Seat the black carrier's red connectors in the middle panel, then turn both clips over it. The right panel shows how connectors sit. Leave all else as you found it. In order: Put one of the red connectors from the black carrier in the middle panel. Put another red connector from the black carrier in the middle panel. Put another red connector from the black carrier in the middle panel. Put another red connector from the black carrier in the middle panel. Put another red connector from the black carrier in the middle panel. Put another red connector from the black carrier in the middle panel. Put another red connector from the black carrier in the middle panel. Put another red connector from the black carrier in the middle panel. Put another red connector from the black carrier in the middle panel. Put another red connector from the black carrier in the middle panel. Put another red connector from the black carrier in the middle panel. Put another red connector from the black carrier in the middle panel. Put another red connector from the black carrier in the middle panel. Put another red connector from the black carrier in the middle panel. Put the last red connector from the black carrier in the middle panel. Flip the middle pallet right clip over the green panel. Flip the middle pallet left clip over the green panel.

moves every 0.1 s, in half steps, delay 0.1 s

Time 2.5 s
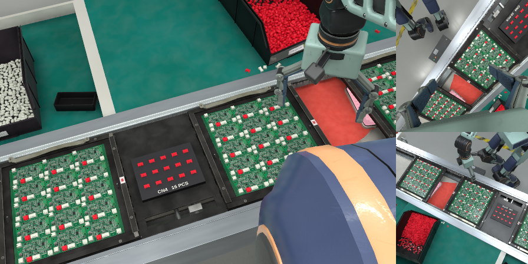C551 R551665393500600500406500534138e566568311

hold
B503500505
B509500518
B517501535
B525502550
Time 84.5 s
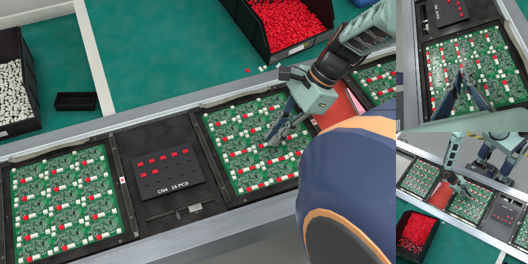C551 R534710412452586485470500595008e572587361

R498502504
R499502506
hold
R499502502
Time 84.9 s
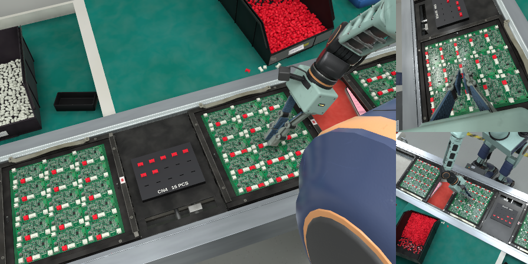C551 R534710412452586485470500595008e572587361

R501502498
R503502495
hold
R504502497
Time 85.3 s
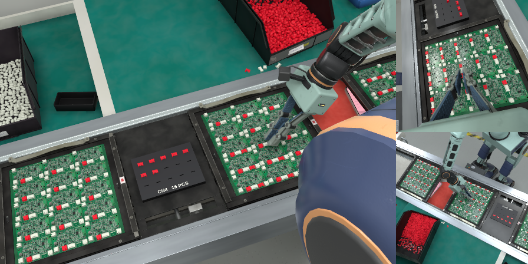C551 R534710412452586485470500595008e572587361

R504502502
hold
R500504500499500497500
R500502500
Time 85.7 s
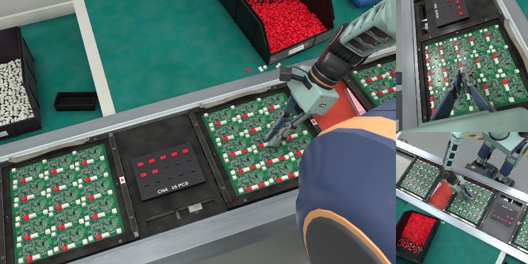C551 R535710412452586485470500595008e572587361

hold
hold
R498500499503500495500
R496502498504500489500
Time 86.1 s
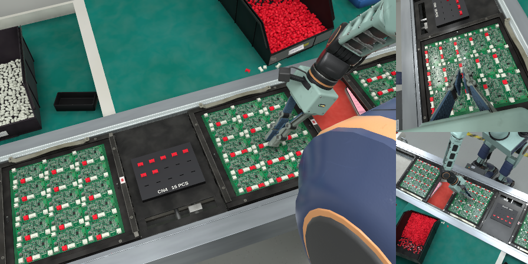C551 R534710412453587485470500595008e571587361

R496502498504500489500
R496502498502500492500
hold
hold
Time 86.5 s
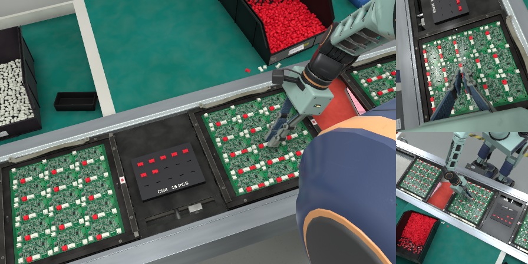C551 R534710412459591487470500595008e568585359

hold
R500500500
R500500500500500500510
hold
hold
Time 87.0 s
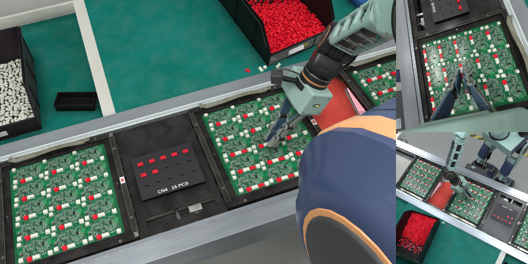C551 R534710412460591487470500595010e568585359

hold
R501500498
R501498498
R500496500
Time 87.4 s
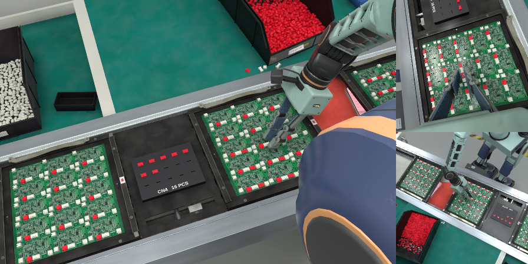C551 R534710412460591487470500595018e568585359

hold
hold
hold
R490486497500500500504
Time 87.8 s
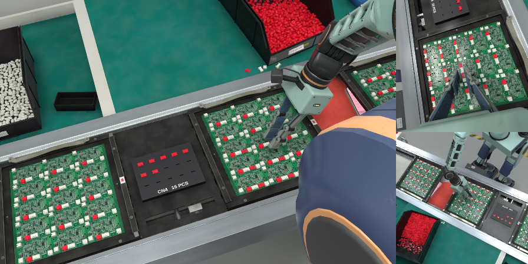C551 R534710412460591487470500595018e568585359

R476474494
R457470488
R439478483
R421488477
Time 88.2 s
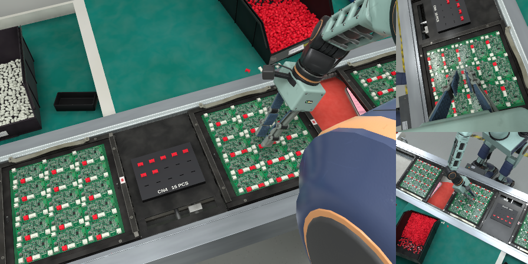C551 R525704410460591487470500595022e564581355

R413496475
R410500473
R410500473
R406500472
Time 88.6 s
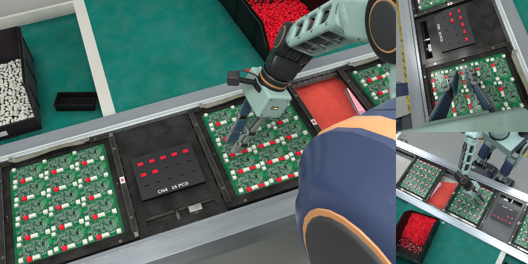C551 R506704404460591487470500595022e556581352

R407500474501500498500
R407500474
R407500474
R410500473
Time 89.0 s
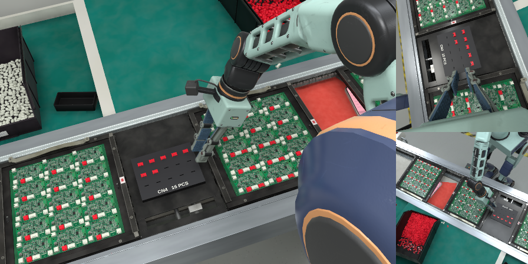C551 R485704399461591487470500595022e546583350

R410500473
R421502477
R434502482
R452504488
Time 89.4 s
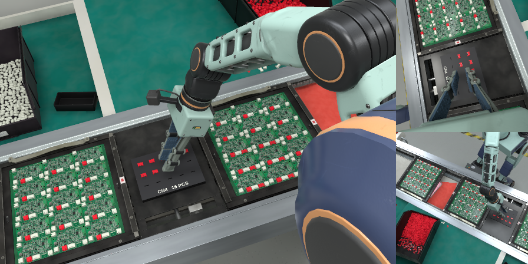C551 R468704394461591487470500595022e537586348

R466506491
R482506495
R493506496
R498504499
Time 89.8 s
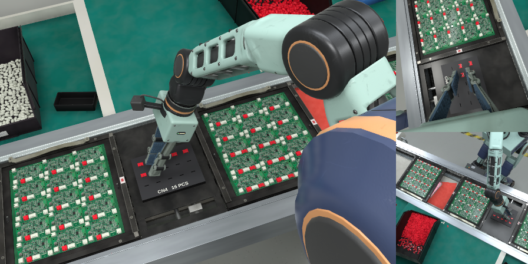C551 R463706393461591488470500595022e534587348

hold
hold
R500500500
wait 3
R500506500500500500492
R501512498
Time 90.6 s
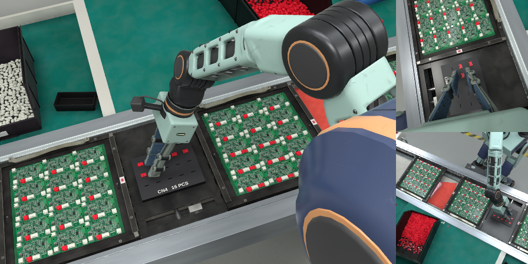C551 R463706393460591488470500595022e534588349

R501512498
R500508500
hold
hold
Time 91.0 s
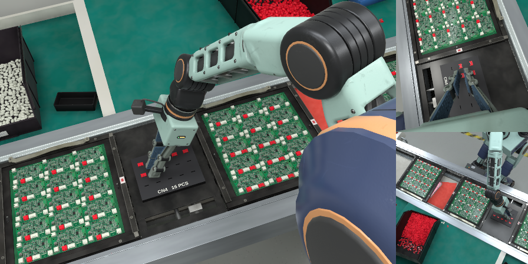C551 R463708393460591488470500595014e534588349

R500500500500500500492
hold
hold
hold
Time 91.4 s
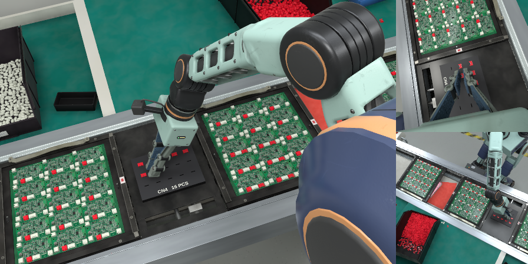C551 R463708393460591488470500595008e534588349

hold
hold
R500492500
R502486501
R510484503
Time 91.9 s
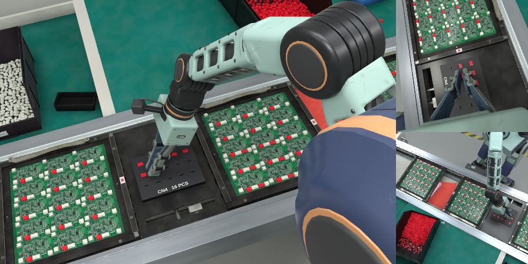C551 R463707393460591488470500595008e534588349

R524486506
R547488514499500502500
R568492521
R586496526498500504500
